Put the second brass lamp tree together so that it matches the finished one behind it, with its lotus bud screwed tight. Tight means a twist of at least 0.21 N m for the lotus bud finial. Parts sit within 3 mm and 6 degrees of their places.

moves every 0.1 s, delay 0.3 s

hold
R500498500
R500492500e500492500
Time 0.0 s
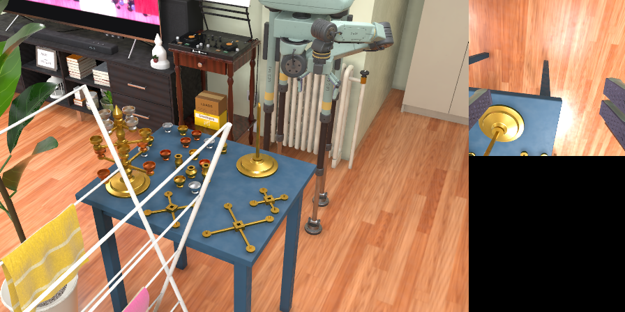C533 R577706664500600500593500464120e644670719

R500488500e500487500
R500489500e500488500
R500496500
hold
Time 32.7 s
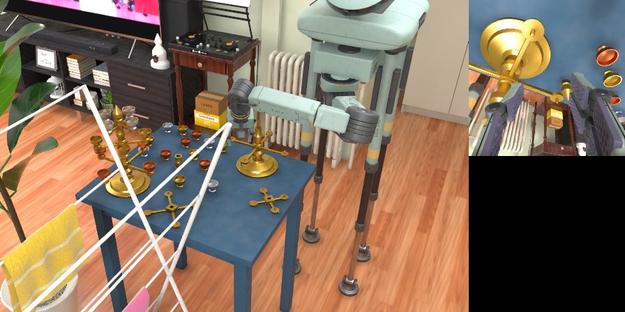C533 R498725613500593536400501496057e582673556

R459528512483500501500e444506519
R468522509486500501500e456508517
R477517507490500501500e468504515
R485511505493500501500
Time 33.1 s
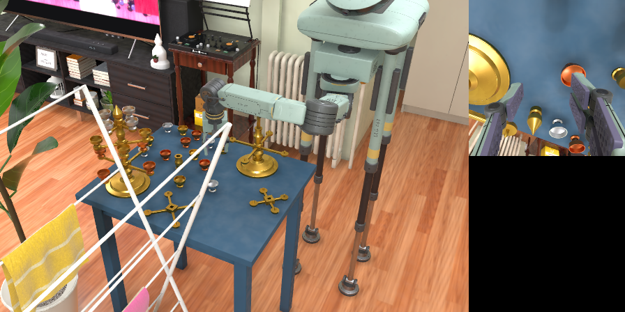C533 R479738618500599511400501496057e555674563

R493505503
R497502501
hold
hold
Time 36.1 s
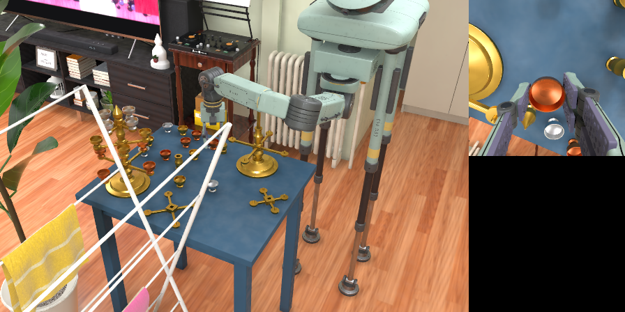C533 R484729628499600500400499496038e552669566

R515501510
R508502506
R503500502
hold
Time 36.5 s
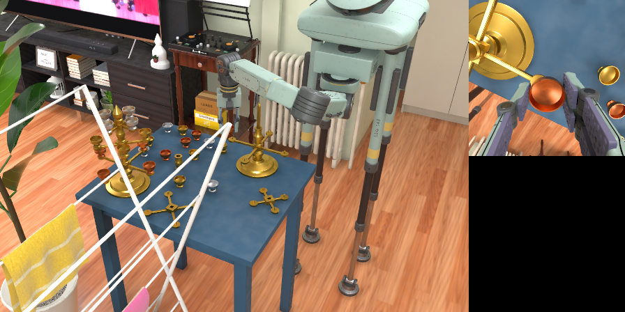C533 R496725636500600500400500496038e554667566

hold
hold
R500504500
R500508500
R500510500
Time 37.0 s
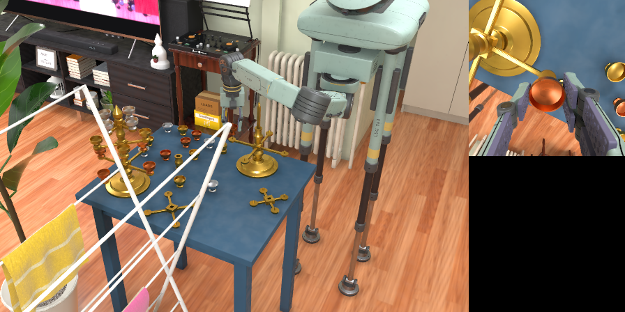C533 R497725636500600500400500496038e555666566

R499509500
R499509500
R500508500
R501505500
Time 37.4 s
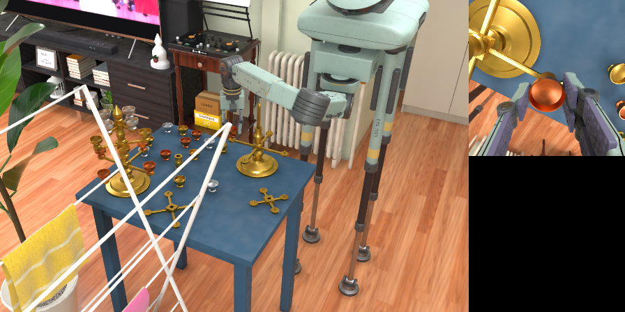C533 R497728636500600500400500496038e554668566

hold
hold
hold
R500500500500500500515
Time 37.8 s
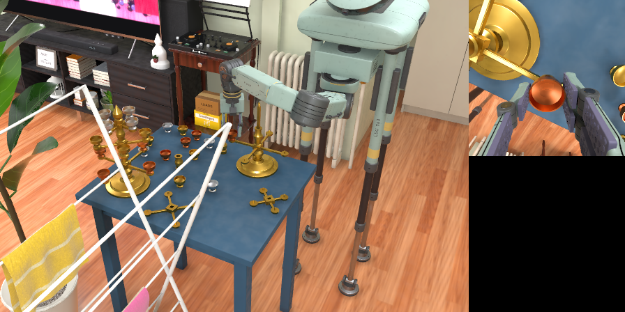C533 R497731636500600500400500496038e554669566

hold
hold
hold
hold
hold
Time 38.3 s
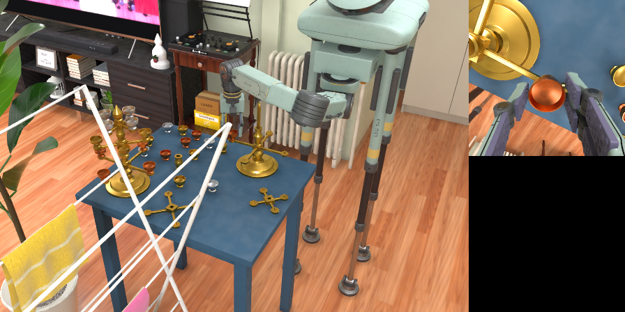C533 R497731636500600500400500496051e554669565

R499493500
R499481500
R487477505502501500500
R466483513505503500500
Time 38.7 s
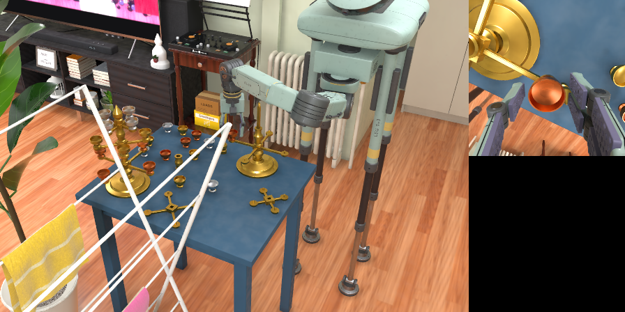C533 R497730636500600500400500496053e554668566

R450495521508505499503e461515516
R444506523510506499500
R444516523511506499500
R447525522511505500500
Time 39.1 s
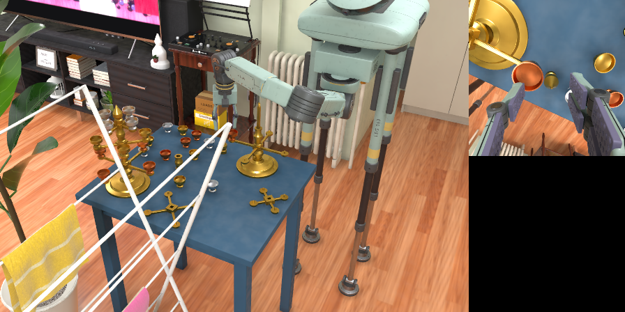C533 R485723641501600507400501500054e545669570

R451530520510505501500
R456531517509505501500
R465526514508504501500
R475520511506503501500
